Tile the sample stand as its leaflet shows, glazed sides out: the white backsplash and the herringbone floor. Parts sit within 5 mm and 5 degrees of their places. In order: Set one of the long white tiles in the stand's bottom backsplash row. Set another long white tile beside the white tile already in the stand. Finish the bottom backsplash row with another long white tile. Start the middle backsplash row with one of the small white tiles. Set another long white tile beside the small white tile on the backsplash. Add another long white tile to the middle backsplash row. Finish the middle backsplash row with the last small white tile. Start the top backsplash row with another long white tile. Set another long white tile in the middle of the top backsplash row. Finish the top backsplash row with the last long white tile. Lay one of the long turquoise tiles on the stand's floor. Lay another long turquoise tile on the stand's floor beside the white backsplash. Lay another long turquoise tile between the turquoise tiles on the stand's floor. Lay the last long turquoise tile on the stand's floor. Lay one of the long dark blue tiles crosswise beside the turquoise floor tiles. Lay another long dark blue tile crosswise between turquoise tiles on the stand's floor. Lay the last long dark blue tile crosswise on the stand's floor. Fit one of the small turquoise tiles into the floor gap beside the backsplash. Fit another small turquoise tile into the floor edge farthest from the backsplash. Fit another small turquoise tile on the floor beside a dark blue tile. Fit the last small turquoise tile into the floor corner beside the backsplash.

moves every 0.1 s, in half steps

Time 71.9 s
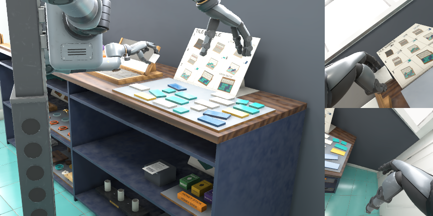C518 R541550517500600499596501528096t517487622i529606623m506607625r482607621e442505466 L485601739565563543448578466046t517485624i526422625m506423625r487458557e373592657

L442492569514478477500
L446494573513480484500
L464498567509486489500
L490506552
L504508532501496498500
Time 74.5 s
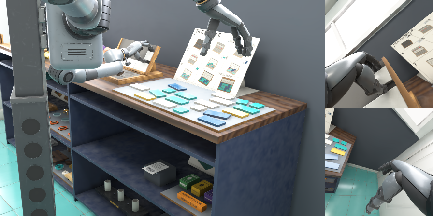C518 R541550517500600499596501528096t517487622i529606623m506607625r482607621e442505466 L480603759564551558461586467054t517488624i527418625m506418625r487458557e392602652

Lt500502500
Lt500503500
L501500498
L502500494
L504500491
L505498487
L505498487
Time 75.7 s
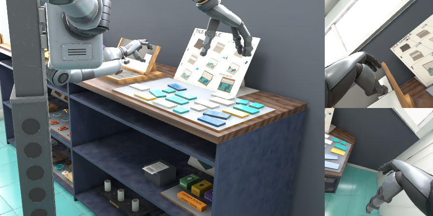C518 R541550517500600499596501528096t517487622i529606623m506607625r482607621e442505466 L479599751563552557460585467057t517491624i527417625m506417625r487458558e388601647

L539496436495510507500m500499500r500502506
L560504432490516513500r500501506
L570510436486520518500r500500505
L573512437485520522500
L573514437484518524500e469446608
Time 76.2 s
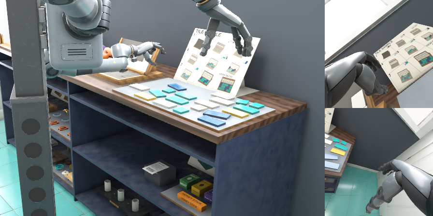C518 R541550517500600499596501528096t517487622i529606623m506607625r482607621e442505466 L495601734563565543445576466057t517490624i527417625m506417625r487460566e378595657

L577514434484518524500
L577512434486514524500
L577512432486512524500
L577514432486508524500
L577512434488504525500
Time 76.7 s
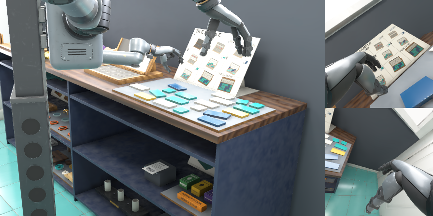C518 R541550517500600499596501528096t517487622i529606623m506607625r482607621e442505466 L517607713548584525424554463057t517490624i527417625m506417625r487460566e384582684

L575512433488502525500
L576512432488500525500
L577512434488498525500
L579512435486494524500
L577514432486490524500e620512491
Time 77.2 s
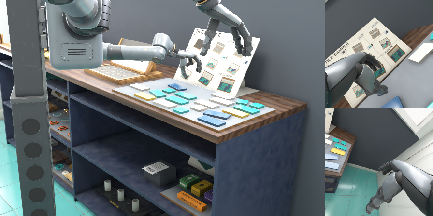C518 R541550517500600499596501528096t517487622i529606623m506607625r482607621e442505466 L537611695526595515416530455057t517490624i527417625m506417625r487460566e412582692

L578514430486488524500
L577512434486486523500
L577514432485482522500
L577514432485480522500
L572516434486484518500
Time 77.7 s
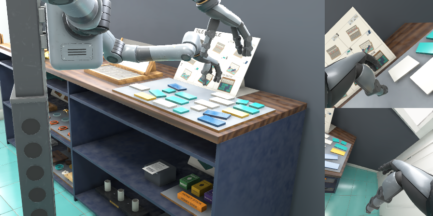C518 R541550517500600499596501528096t517487622i529606623m506607625r482607621e442505466 L558615677503600503420504440057t517490624i527417625m506417625r487460566e446584681

L565520440491488511500
L545526458496492505500
L527528476
L510520491
hold
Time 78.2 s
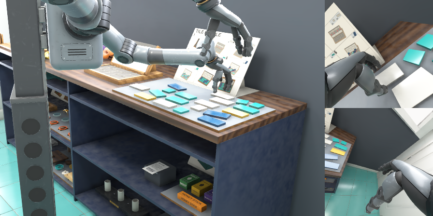C518 R541550517500600499596501528096t517487622i529606623m506607625r482607621e442505466 L566621668499600500423499436057t517490624i527417625m506417625r487460566e459581671

L499502502
hold
hold
L500500500
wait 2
L500512500499498502500
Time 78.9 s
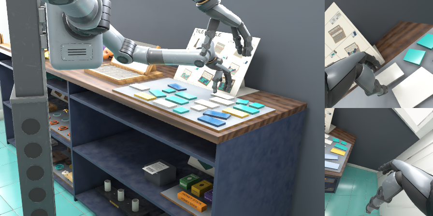C518 R541550517500600499596501528096t517487622i529606623m506607625r482607621e442505466 L566622669499600500423500436057t517490624i527417625m506417625r487460566e459581671

L499524502
L499526502
L499524502
L500514500
hold
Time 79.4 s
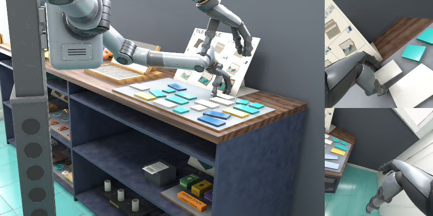C518 R541550517500600499596501528096t517487622i529606623m506607625r482607621e442505466 L566627669499600500424499436057t517490624i527417625m506417625r487460566e459582670

L497504501
Lt500497500i500503500m500503500
Lt500492500i499508500m500509500
Lt500488500i499512500m500512500
L500502500497500501500t500489500i499512500m500512500
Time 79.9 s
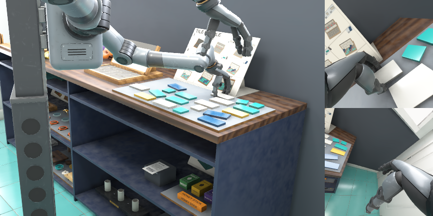C518 R541550517500600499596501528096t517487622i529606623m506607625r482607621e442505466 L566627669499600500423500436047t517485624i526422625m506422625r487460566e459582670

Lt500498500i500499500m500500499
L498504499t501493499i500499499m500500499r500500499
Lt501488498i500501499m500502499r500500497
Li500503499m500504499
Lt501489499i500506500m500507499r500500497
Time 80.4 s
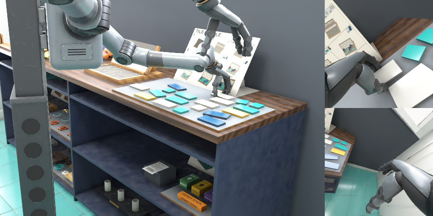C518 R541550517500600499596501528096t517487622i529606623m506607625r482607621e442505466 L566627669499600499423499436046t517484624i526422625m506422624r487460564e459583670

Lr500500497
Lr500500497
Lr500500497
hold
Lr500499497
L499492502
